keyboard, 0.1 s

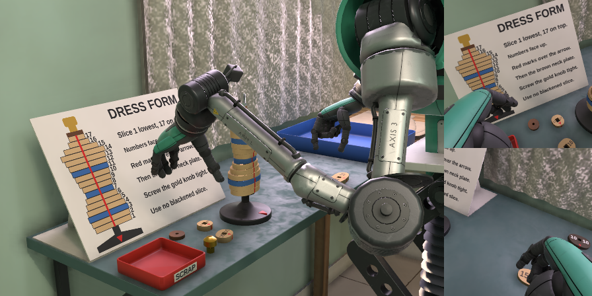R 267 390 1384, -18 91 -37, -84 5 54, 34, tips 15 13 125, 15 81 126, 7 43 74, -10 40 66, -22 39 60. L -60 323 995, 24 92 31, 79 0 -62, 96, tips 15 12 123, 21 -106 124, 4 -106 125, -13 -107 122, -28 -104 102. Camera 496, -1 27 96, 100 2 0

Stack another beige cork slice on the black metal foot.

R> d8 f17 w7 i1
